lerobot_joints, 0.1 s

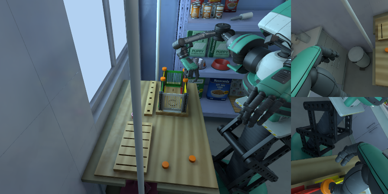R joints 81 109 -78 124 129 -93 -101, 237 -363 200, 0 0 -100, -43 90 0, 46, tips 15 16 124, 24 77 125, 6 77 125, -10 40 66, -21 39 59. L joints 114 65 -61 134 91 -110 75, 348 199 418, 0 0 -100, -98 -18 0, 96, tips 15 12 123, 21 -106 124, 4 -106 125, -13 -107 122, -28 -104 102. Torso joints 276. Base. Camera 757 485 754, -21 -78 -59, -96 27 -1
{"right_j1.pos": 80.8, "right_j2.pos": 109.0, "right_j3.pos": -78.3, "right_j4.pos": 123.8, "right_j5.pos": 128.8, "right_j6.pos": -92.9, "right_j7.pos": -101.0, "right_grip.pos": 48, "right_thumb_x.pos": 14.9, "right_thumb_y.pos": 15.9, "right_thumb_z.pos": 124.0, "right_index_x.pos": 24.2, "right_index_y.pos": 77.1, "right_index_z.pos": 125.2, "right_middle_x.pos": 5.9, "right_middle_y.pos": 76.9, "right_middle_z.pos": 125.0, "right_ring_x.pos": -9.8, "right_ring_y.pos": 40.1, "right_ring_z.pos": 66.0, "right_little_x.pos": -21.1, "right_little_y.pos": 38.9, "right_little_z.pos": 59.2, "left_j1.pos": 114.4, "left_j2.pos": 65.3, "left_j3.pos": -61.4, "left_j4.pos": 133.6, "left_j5.pos": 90.7, "left_j6.pos": -110.0, "left_j7.pos": 74.6, "left_grip.pos": 100, "left_thumb_x.pos": 15.1, "left_thumb_y.pos": 12.0, "left_thumb_z.pos": 123.1, "left_index_x.pos": 21.1, "left_index_y.pos": -105.7, "left_index_z.pos": 124.2, "left_middle_x.pos": 4.0, "left_middle_y.pos": -106.2, "left_middle_z.pos": 125.3, "left_ring_x.pos": -12.5, "left_ring_y.pos": -106.9, "left_ring_z.pos": 121.5, "left_little_x.pos": -28.1, "left_little_y.pos": -104.4, "left_little_z.pos": 102.2, "t1.pos": 275.6, "forward.pos": 0.0, "left.pos": 0.0, "turn_left.pos": 0.0}

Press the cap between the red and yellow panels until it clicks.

{"right_j1.pos": 80.5, "right_j2.pos": 109.1, "right_j3.pos": -78.7, "right_j4.pos": 124.0, "right_j5.pos": 128.6, "right_j6.pos": -92.4, "right_j7.pos": -101.3, "right_grip.pos": 48, "right_thumb_x.pos": 15.0, "right_thumb_y.pos": 16.0, "right_thumb_z.pos": 124.0, "right_index_x.pos": 24.2, "right_index_y.pos": 77.1, "right_index_z.pos": 125.2, "right_middle_x.pos": 5.9, "right_middle_y.pos": 76.4, "right_middle_z.pos": 125.0, "right_ring_x.pos": -9.8, "right_ring_y.pos": 40.1, "right_ring_z.pos": 65.5, "right_little_x.pos": -20.9, "right_little_y.pos": 39.2, "right_little_z.pos": 59.4, "left_j1.pos": 114.3, "left_j2.pos": 65.3, "left_j3.pos": -61.3, "left_j4.pos": 133.6, "left_j5.pos": 90.7, "left_j6.pos": -110.0, "left_j7.pos": 74.7, "left_grip.pos": 100, "left_thumb_x.pos": 15.1, "left_thumb_y.pos": 12.0, "left_thumb_z.pos": 123.1, "left_index_x.pos": 21.1, "left_index_y.pos": -105.7, "left_index_z.pos": 124.2, "left_middle_x.pos": 4.0, "left_middle_y.pos": -106.2, "left_middle_z.pos": 125.3, "left_ring_x.pos": -12.5, "left_ring_y.pos": -106.9, "left_ring_z.pos": 121.5, "left_little_x.pos": -28.1, "left_little_y.pos": -104.4, "left_little_z.pos": 102.2, "t1.pos": 275.6, "forward.pos": -0.1, "left.pos": -0.1, "turn_left.pos": 0.0}
